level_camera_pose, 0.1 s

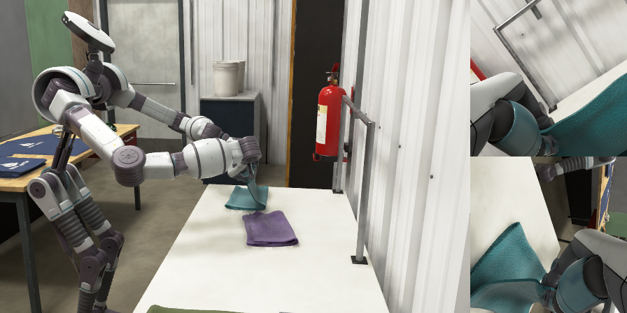R 61 563 1738, 49 57 66, -87 25 43, 0, tips 19 51 153, 31 64 155, 6 63 153. L 86 561 1938, 46 89 -6, -88 47 12, 0, tips 21 -45 154, 30 -62 155, 7 -62 153. Base. Camera 1502, 0 26 97, 100 0 0
R515641684549557566413525543000t500500500i500500500m500500500 L522640734546589494412547512000t500500500i500500500m500500500 B500500500

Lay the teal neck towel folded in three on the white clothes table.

R511645684546558567411533533000t507532485i498475488m501491495 L517644736551585493415552511000t505464484i498525488m500509496
